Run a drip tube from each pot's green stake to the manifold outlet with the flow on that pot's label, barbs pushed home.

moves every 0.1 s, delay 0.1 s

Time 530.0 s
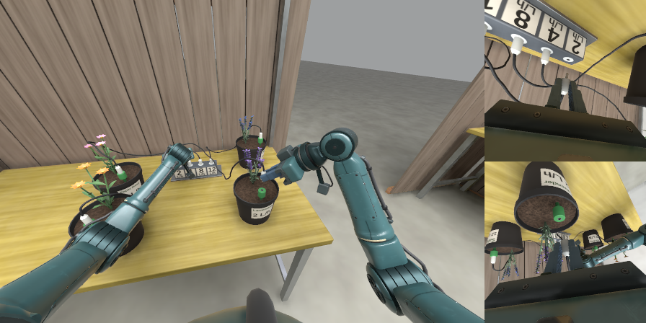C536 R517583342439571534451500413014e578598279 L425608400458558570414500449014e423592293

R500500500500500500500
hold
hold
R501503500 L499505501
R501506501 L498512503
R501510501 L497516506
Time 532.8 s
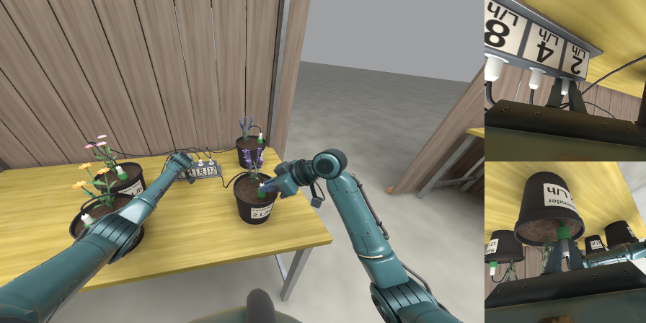C535 R517595343439571536450501413014e579604274 L421621409458557571414500449014e428589297

hold
L499516501496500498500
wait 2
R499506500498500499516 L499508500498500499516e497499500
R500501500499500500500 L499502500500500500500e495500500
R499498501501500501500 L499499501
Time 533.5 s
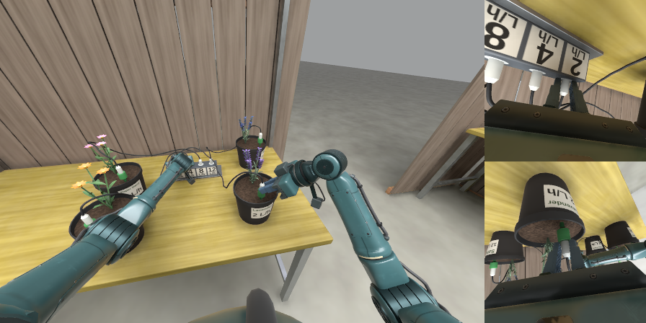C536 R518596342439571535450500413026e579604272 L421621408458556571414500449027e427589296

R501496500501500500500 L500498499
R505496497 L503496494
R512494493 L507493488
R521488487 L512488479
R529483483 L517482471
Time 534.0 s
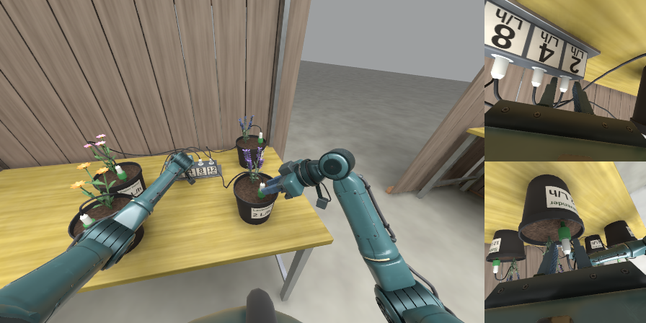C536 R523592340439570536450501413030e583603271 L424618403458557571414500449030e424592293

R532480481 L519480467
R531480481 L518480469
R524484486e520493495 L514484476
R515490491e520491496 L509489485
R507496496e514493498 L504496493
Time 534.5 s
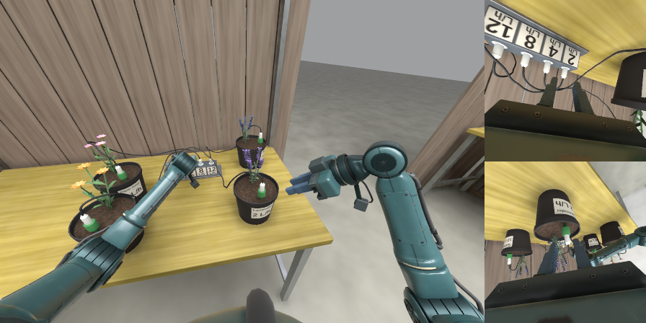C536 R536583332439570536450501413030e594600268 L432609389458557571414501449030e421597287

R502499499 L501499498
hold
hold
L500500500
hold
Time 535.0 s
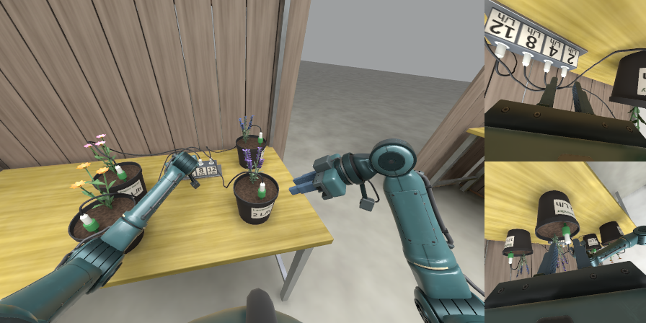C536 R537582331439571536450501413030e595599268 L432608389458557571414500449030e421598286

hold
hold
hold
hold
hold
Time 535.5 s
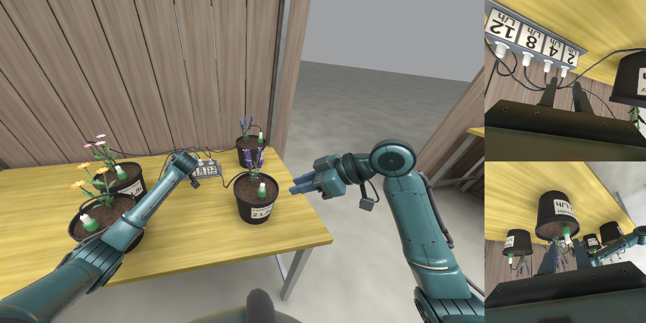C536 R537582331439570536450501413030e595599268 L432608389458557571414500449030e421598286

done
